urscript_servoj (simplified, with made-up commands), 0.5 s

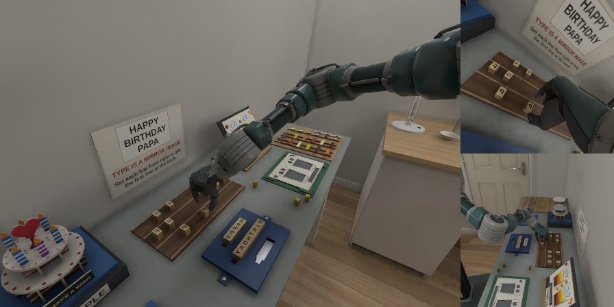R joints 64 49 -92 106 28 -74 94, 542 -174 855, 0 0 -100, 93 -37 -1, 22, tips 15 21 124, 15 73 125, 6 43 74, -10 40 66, -21 39 60. Torso joints 750. Base. Camera 344 265 1284, 24 -84 -49, -96 -28 1
servoj([1.1083, 0.8490, -1.5995, 1.8577, 0.4913, -1.2860, 1.6364])
rq_move(197)
set_thumb([0.015, 0.021, 0.124])
set_index([0.015, 0.073, 0.125])
set_middle([0.006, 0.043, 0.074])
set_ring([-0.010, 0.040, 0.066])
set_little([-0.021, 0.039, 0.060])
set_torso([0.750])
set_base([0.000, 0.000, 0.0000])

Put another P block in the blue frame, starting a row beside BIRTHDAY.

servoj([1.0810, 0.8278, -1.6039, 1.8222, 0.4634, -1.2652, 1.6478])
rq_move(214)
set_thumb([0.015, 0.026, 0.124])
set_index([0.015, 0.070, 0.125])
set_ring([-0.010, 0.040, 0.065])
set_base([0.000, 0.000, 0.0001])
